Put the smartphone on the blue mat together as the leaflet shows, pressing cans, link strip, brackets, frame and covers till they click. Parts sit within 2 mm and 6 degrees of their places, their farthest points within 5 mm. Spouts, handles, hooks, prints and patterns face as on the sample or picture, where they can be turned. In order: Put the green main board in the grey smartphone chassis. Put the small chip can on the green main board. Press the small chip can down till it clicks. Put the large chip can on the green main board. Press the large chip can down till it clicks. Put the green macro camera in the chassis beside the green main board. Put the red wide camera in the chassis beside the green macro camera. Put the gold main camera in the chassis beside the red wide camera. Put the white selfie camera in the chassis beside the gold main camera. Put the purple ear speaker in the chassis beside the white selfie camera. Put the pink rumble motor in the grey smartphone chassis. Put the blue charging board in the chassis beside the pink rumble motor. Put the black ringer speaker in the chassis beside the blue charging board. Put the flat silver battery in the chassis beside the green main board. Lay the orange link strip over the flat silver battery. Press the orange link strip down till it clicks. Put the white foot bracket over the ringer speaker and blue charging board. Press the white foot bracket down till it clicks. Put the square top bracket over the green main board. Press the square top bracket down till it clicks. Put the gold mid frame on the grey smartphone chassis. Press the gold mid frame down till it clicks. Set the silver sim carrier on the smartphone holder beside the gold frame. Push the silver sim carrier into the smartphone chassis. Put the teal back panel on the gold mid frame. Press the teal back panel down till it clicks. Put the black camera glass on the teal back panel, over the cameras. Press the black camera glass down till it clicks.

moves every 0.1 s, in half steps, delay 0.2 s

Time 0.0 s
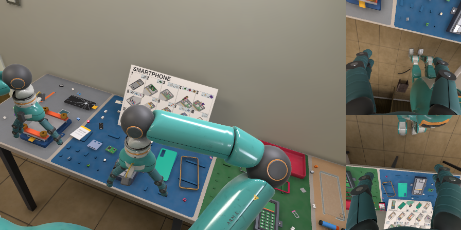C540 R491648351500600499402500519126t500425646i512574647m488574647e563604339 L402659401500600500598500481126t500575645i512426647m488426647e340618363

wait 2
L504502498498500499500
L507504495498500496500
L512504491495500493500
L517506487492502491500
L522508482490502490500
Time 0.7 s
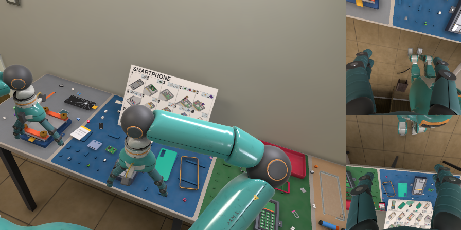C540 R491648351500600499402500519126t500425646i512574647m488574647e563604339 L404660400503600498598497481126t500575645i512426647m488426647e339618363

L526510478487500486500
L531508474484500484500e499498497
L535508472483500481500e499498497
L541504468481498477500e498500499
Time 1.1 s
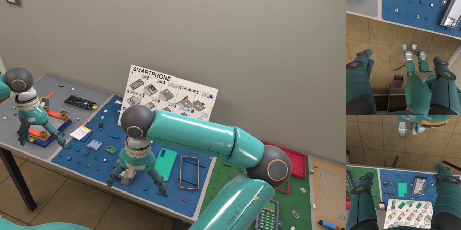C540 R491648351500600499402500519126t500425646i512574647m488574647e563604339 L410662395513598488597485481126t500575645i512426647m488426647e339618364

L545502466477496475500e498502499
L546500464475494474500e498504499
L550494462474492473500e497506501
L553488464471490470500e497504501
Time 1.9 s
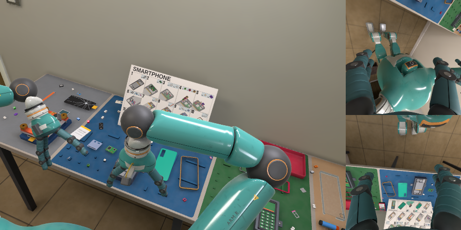C540 R491648351500600499402500519126t500425646i512574647m488574647e563604339 L435657378556571457581442510126t500575645i512426647m488426647e339619364

L554462494458472469500
L553456505457468471500
L548458513456464472500e493506496
L539458525452460475500e493502492
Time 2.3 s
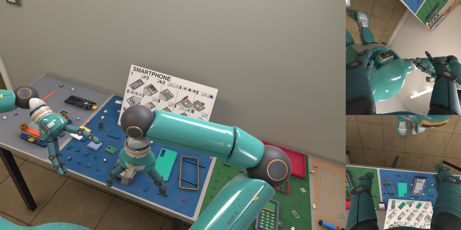C540 R491648351500600499402500519126t500425646i512574647m488574647e563604339 L448647378580540454560435546126t500575645i512426647m488426647e338621364

L530462536450460478500e492506493
L522468545446458481500e491508492
L514472552443458483500e488506489
L502478552439460486500e487508486
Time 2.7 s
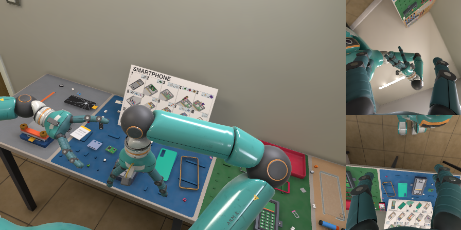C540 R491648351500600499402500519126t500425646i512574647m488574647e563604339 L454639385594514469533450580126t500575645i512426647m488426647e337621362

L493486552435462485500e482510483
L483490550433464484500e481512480
L475496548430466485500e480510475
L472502541427470483500e478514474
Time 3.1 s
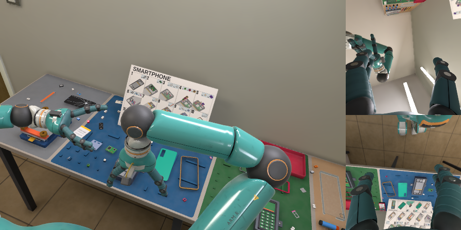C540 R491647351500600499402500519126t500425646i512574647m488574647e563604339 L453635398600494496503493600126t500575645i512426647m488426647e334623359

L469504538426472480500e478518474
L466512536424474480500e479518472
L466520536424476480500e481518473
L469530538424476484500e485516478
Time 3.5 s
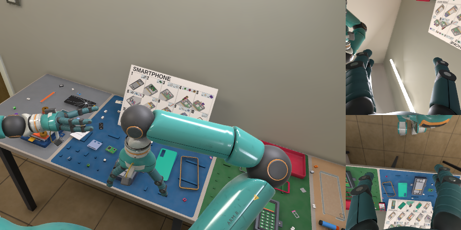C540 R491648351500600499402500519126t500425646i512574647m488574647e563604339 L445637408595485527485556582126t500575645i512426647m488426647e329627353

L478544543422476495500e491506488
L489556547429478512500
L498556547442482529500
L502542545461488540500
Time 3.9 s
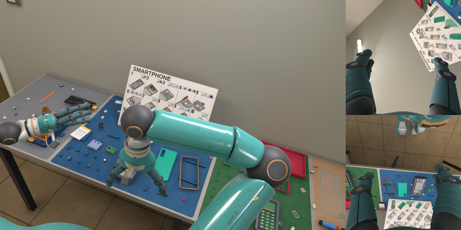C540 R491647351500600499402500519126t500425646i512574647m488574647e563604339 L441646417589502545477588542126t500575645i512426647m488426647e328628350

L500526544477490544500
L497512545485490547500
L497500542488490546500e539458532
L495492536490488545500e542462531
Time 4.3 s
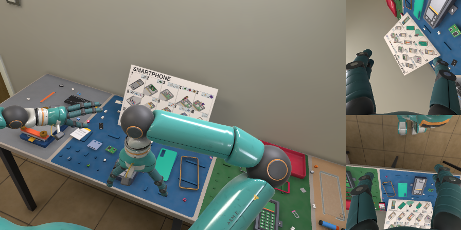C540 R491648351500600499402500519126t500425646i512574647m488574647e563604339 L441653427578540548447582519126t500575645i512426647m488426647e334619357

L494484531492488542500e544460528
L493476524493486540500e545460526
L493470517492486537500e546464524
L494470510492486534500e547468522
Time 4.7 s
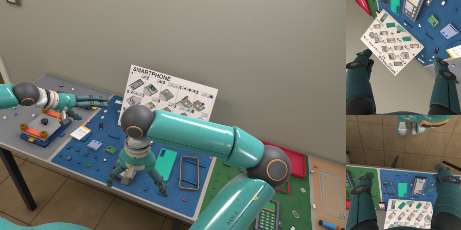C540 R491647351500600499402500519126t500425646i512574647m488574647e563604339 L439650434554568550420559507126t500575645i512426647m488426647e343611363

L495468504493486533500e547470522
L497470498491486532500e547474522
L498476492489486528500e547480522
L498484487487488527500e544488523
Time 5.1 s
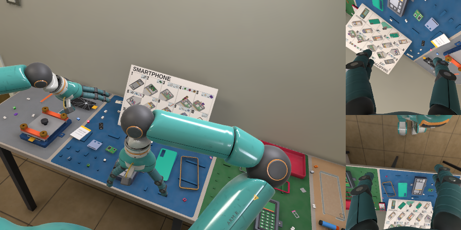C540 R491647351500600499402500519126t500425646i512574647m488574647e563604339 L438644434534580549409541496126t500575645i512426647m488426647e354604368

L498492483484490523500e542496527
L499502481481492521500e540504530
L500516479477494519500e537514535
L502526480475496516500e532524537
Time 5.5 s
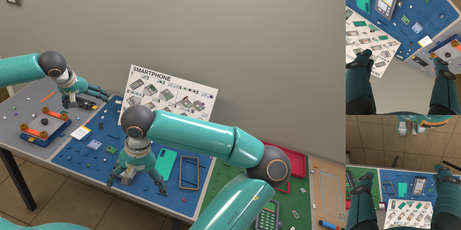C540 R491648351500600499402500519126t500425646i512574647m488574647e563604339 L437642430515590541404523485126t500575645i512426647m488426647e363603374

L501532482474498513500e525528533
L497534485476498509500e518530529
L497532485480500507500e513530526
L498530487481500505500e510530522
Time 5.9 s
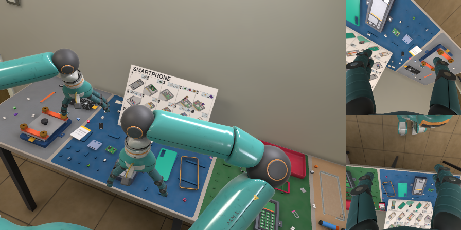C540 R491648351500600499402500519126t500425646i512574647m488574647e563604339 L437649426505597523403510480126t500575645i512426647m488426647e368609381

L497526489482500503500e510528519
L497522489485500503500e506526517
L497520489486502504500e505522515
L498518492489502503500e505520512
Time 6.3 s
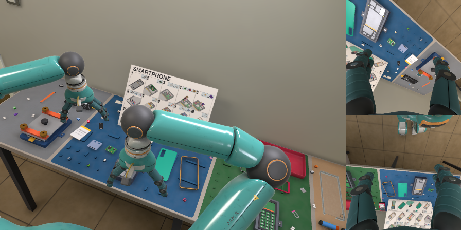C540 R491648351500600499402500519126t500425646i512574647m488574647e563604339 L436655423502600510402504479126t500575645i512426647m488426647e370616386

L497516494490500501500e504516509
L498512496493500500500e503512506
L498508496495500501500e501512505
L499504497
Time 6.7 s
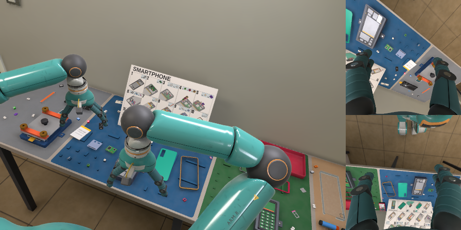C540 R491648351500600499402500519126t500425646i512574647m488574647e563604339 L436659421500600502402501480126t500575645i512426647m488426647e371619388

L500502500497500501500
hold
hold
hold
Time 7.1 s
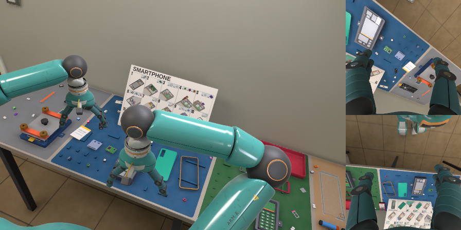C540 R491648351500600499402500519126t500425646i512574647m488574647e563604339 L436659421500600500402500480126t500575645i512426647m488426647e371620388

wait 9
B500499500
B502495501
B504490502
B506484504
B508478505
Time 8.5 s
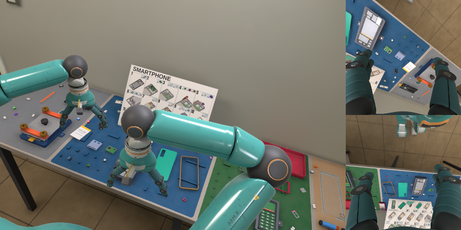C540 R493648352500600499402501519126t500425646i512574647m488574647e565604340 L437659421500600500402500480126t500575645i512426647m488426647e373620388

B511473506
B512469506
B513467507
B513466508
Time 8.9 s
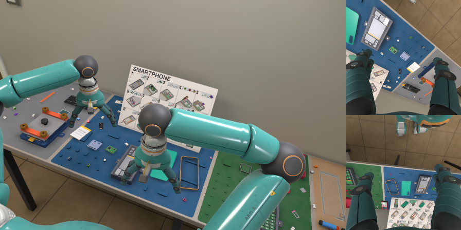C540 R504648355500600499402500517126t500425646i512574647m488574647e576604344 L447659423500600500402500478126t500575645i512426647m488426647e383620389

B513465508
B513466507
B512468507
B511471506
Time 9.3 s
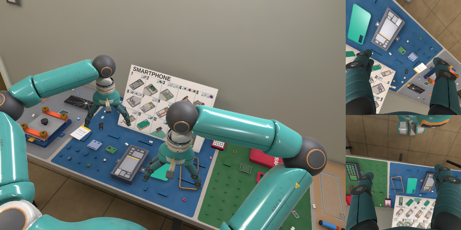C540 R519648359500600499401500515126t500425646i512574647m488574647e590604350 L460659426500600500403500476126t500575645i512426647m488426647e397620390

B510475505
B508480504
B506486504
B503491502
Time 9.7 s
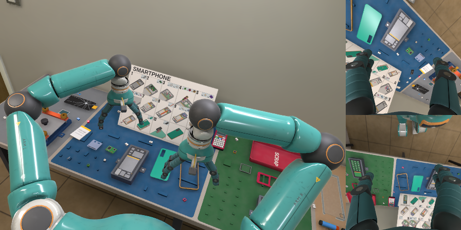C540 R530648362500600499401500513126t500425646i512574647m488574647e601604354 L470659428500600500403500474126t500575645i512426647m488426647e407620392

hold
hold
hold
hold
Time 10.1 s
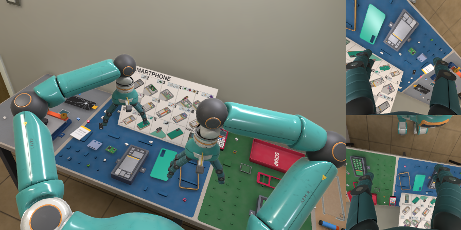C540 R531648362500600499401500513126t500425646i512574647m488574647e604604355 L471659428500600500404500474126t500575645i512426647m488426647e409620392

hold
hold
hold
L497502501t500499500i500501500m500501500
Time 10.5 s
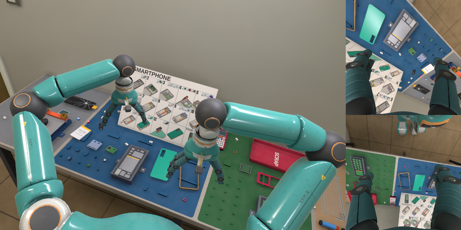C540 R531648363500600499401500513126t500425646i512574647m488574647e604604355 L471659428500600500404500474126t500575645i512426647m488426647e409620392

L495512504500492500500t500491500i500509500m500509500
L489528507500484500500t500488500i500512500m500512500
L479552513500470500500t500489500i500511500m500511500
L468572519500458500500t500492500i500511500m500511500
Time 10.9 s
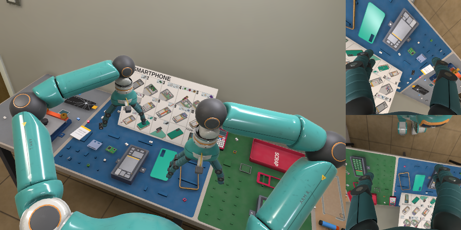C540 R531648363500600499401500513126t500425646i512574647m488574647e604604355 L470662429500600500405500468116t500567646i512434647m488434647e408621392

L464584523502452501500t500493500i500511500m500511500
L464586523502452501500t500494500i500511500m500511500e471530495
L465586524501450498500t500494500i500511500m500511500e475526495
L464586523501450498500t500494499i500511496m500511496
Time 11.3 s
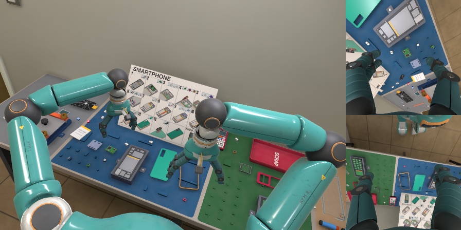C540 R531648363500600499401500513126t500425646i512574647m488574647e604604355 L463680434500600500422499438093t500557646i512447647m488447647e402628391

L466586520502454501500t500493499i500511492m500511492
L472582516502458501500t500492500i500513486m500513486
L482562511500474500500t500491497i500512487m500512487
L493538505500492500500t500491494i500511492m500511492
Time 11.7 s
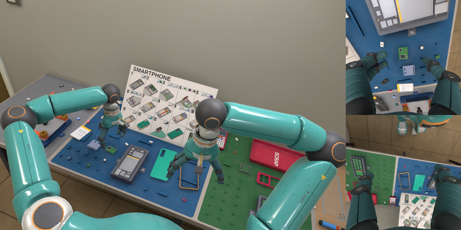C540 R531648363500600499401500513126t500425646i512574647m488574647e604604355 L456698439500600500449500414069t500549645i512463639m488463639e398635391

L499518502t500491490i500510497m500510497
Lt500487487i500503499m500503499
Lt500489490i500504500m500504500
Lt500492494i500502500m500502500
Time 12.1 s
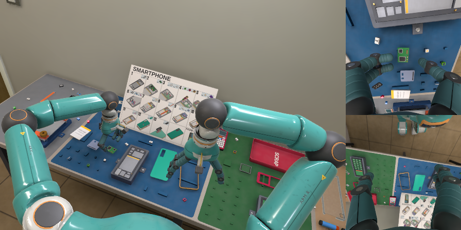C540 R531648363500600499401500513126t500425646i512574647m488574647e604604355 L455704440500600500452500412044t500536636i512475631m488475631e398638392

Lt500495498
Lt500495500
Lt500504502i500502499m500502499
Lt500497500i500501500m500501500
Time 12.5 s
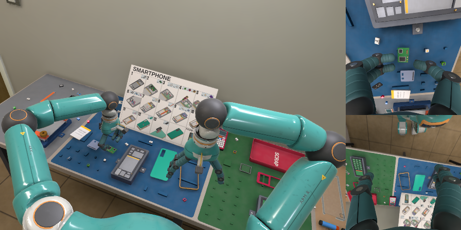C540 R531648363500600499401500513126t500425646i512574647m488574647e604604355 L455704440500600500452500412033t500526630i512477631m488477631e398638391

hold
hold
hold
L497514501
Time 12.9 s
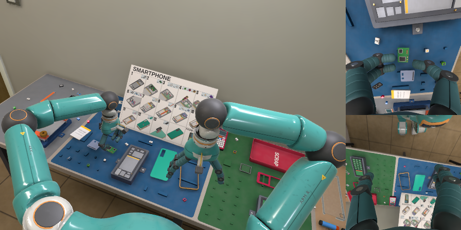C540 R531648363500600499401500513126t500425646i512574647m488574647e604604355 L455704440500600500452500412030t500525630i512477631m488477631e398638391

L495528504500498500500
L495538504e501510503
L496540502500498500500e502512504
L499532502e502512504
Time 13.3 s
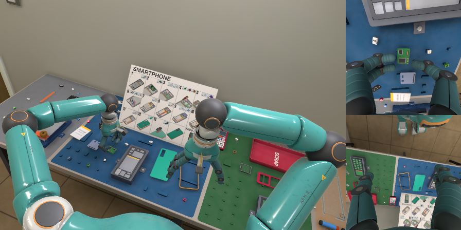C540 R531648363500600499401500513126t500425646i512574647m488574647e604604355 L454709440500600500453500412030t500524630i512477631m488477631e398639392

L500520500
L500510500
hold
hold
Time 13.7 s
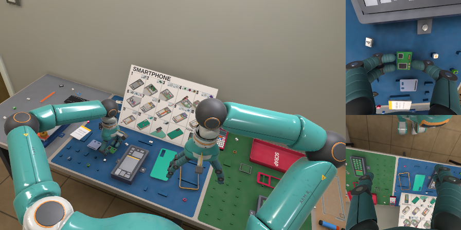C540 R531648363500600499401500513126t500425646i512574647m488574647e604604355 L454714440500600500453500412030t500524630i512477631m488477631e398641392

hold
Lt500496500i500505500m500505500
hold
Lt500496500i500501500m500505500
Lt500499500i500500499
Lt500500499i500503499m500502499
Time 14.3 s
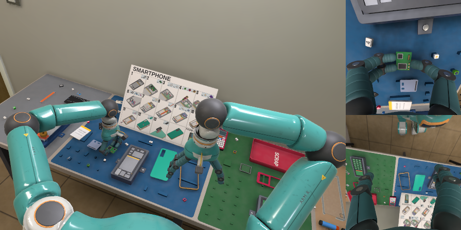C540 R531648363500600499401500513126t500425646i512574647m488574647e604604355 L454714441500600500453500412024t500521630i512479632m488481631e398641392

Lt500499498i500505498m500503498
L500498500
L498496499t500497498m500503498
L498490499t500497499
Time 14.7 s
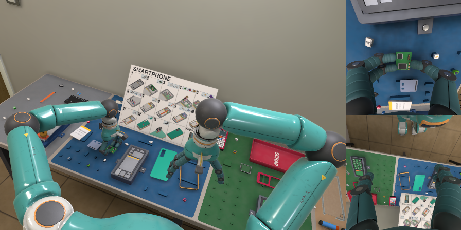C540 R531648363500600499401500513126t500425646i512574647m488574647e604604355 L454714441500600500453500412024t500522629i512480631m488481631e398641392

L500484500
L502482501
L502482501m500503499
L500486500
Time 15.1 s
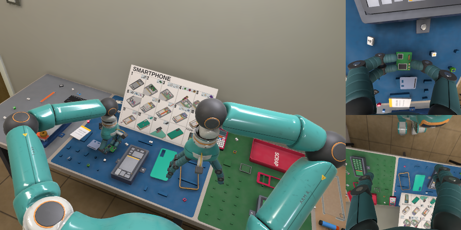C540 R531648363500600499401500513126t500425646i512574647m488574647e604604355 L454710441500600500453500412023t500522629i512481630m488481631e398640392

hold
L500498500
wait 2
L500484500
L505466499
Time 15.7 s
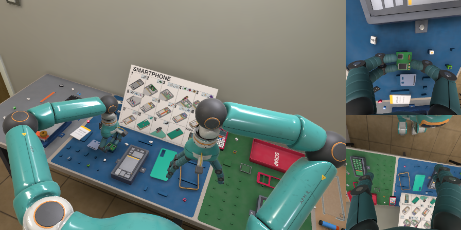C540 R531648363500600499401500513126t500425646i512574647m488574647e604604355 L454709440500600500453500412023t500522630i512481630m488482631e398640392

L534456489500496500500
L563458479500492500500
L585472473502492501500e546480520
L594490469500490500500e557488526
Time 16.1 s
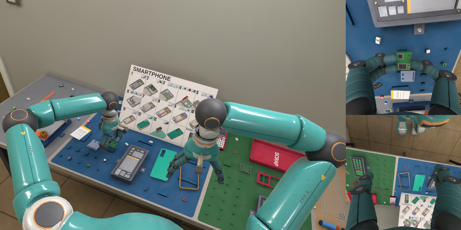C540 R531648363500600499401500513126t500425646i512574647m488574647e604604355 L459702439500600500455500411023t500522630i512481630m488482631e401636393

L597506468500488500500e564500525
L589516470500490500500e562504524
L558524480500494500500
L526526492
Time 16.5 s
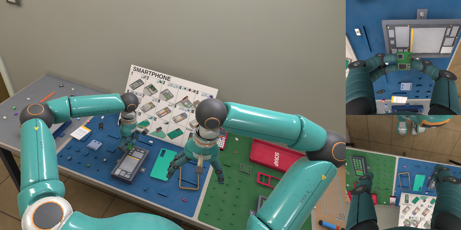C540 R531648363500600499401500513126t500425646i512574647m488574647e603604355 L481701431499600500463499407023t500522630i512481630m488482631e414635399

L505520499
hold
hold
hold
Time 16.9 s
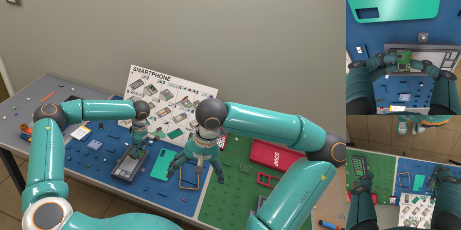C540 R531648363500600499401500513126t500425646i512574647m488574647e603604355 L485705430500600500464500407023t500522630i512481630m488482631e417637400

L498504499
L497510501
L497512501500498500500
L497512501
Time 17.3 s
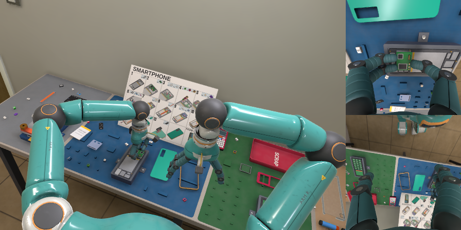C540 R531648363500600499401500513126t500425646i512574647m488574647e604604355 L484706430500600500464500407023t500522630i512481630m488482631e417638400

hold
hold
hold
L499502502
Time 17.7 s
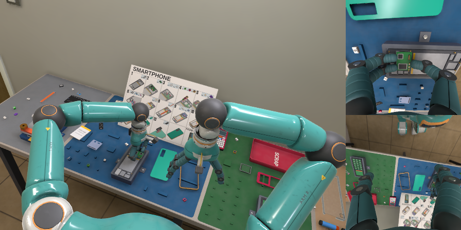C540 R531648363500600499401500513126t500425646i512574647m488574647e604604355 L484707430500600500465500406023t500522630i512481630m488482631e416638400

L499502502502500501500
L500504500
hold
L500502500
hold
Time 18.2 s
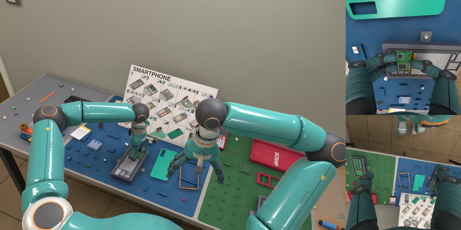C540 R531648363500600499401500513126t500425646i512574647m488574647e604604355 L484708431499600500465500406023t500522630i512481630m488482631e416639400

hold
Li500502499m500502499
Lt500499500i500501500m500501500
Lt500501500i500499500m500499500
Lt500502500i500498500m500498500
Lt500504500i500496500m500496500
Lt500503500i500496500m500495500
hold
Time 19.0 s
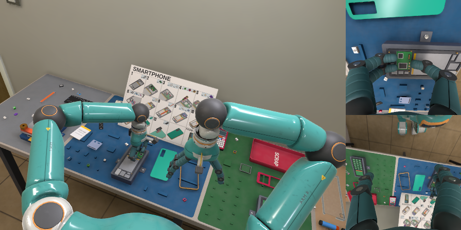C540 R531648363500600499401500513126t500425646i512574647m488574647e603604355 L484708431499600500465500406026t500523630i512480631m488480631e416639400

Li500498500
hold
hold
hold
L500496500
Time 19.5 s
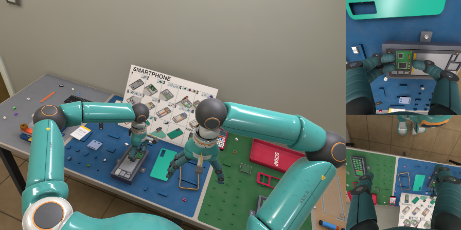C540 R531648363500600499401500513126t500425646i512574647m488574647e603604355 L484708431499600500465500406032t500526630i512476631m488476631e416639400

L500492500
L500488500
L500486500
L500488500
hold
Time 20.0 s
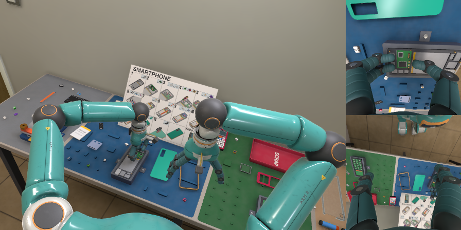C540 R531648363500600499401500513126t500425646i512574647m488574647e603604355 L484706431499600500465500406032t500526630i512476631m488476631e416638400

hold
hold
L495488501t500494500i500505500m500505500
L482476499500496500500
